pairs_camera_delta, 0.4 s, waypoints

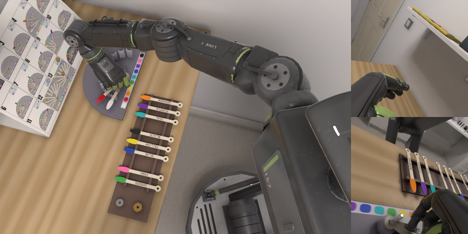R -189 -113 1141, 3 37 93, 74 61 -27, 4, tips 18 32 106, 19 58 107, 7 45 63, -10 43 56, -22 42 50. L -160 328 542, -80 -32 51, 51 -81 29, 96, tips 15 12 123, 21 -106 124, 4 -106 125, -13 -107 122, -28 -104 102. Base. Camera 1035, -1 -37 -93

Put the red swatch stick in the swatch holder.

R: position x=+0 y=-4 z=-10 rotation rx=+0.0 ry=-0.1 rz=+0.0 grip=+1 thumb thumb_x=+0 thumb_y=+0 thumb_z=+0 index index_x=-1 index_y=+2 index_z=+0 middle middle_x=+0 middle_y=+0 middle_z=+0 ring ring_x=+0 ring_y=+0 ring_z=+0 little little_x=+0 little_y=+0 little_z=+0 | L: position x=+0 y=+0 z=+0 | base forward=+0 left=+0 turn_left=+0.0
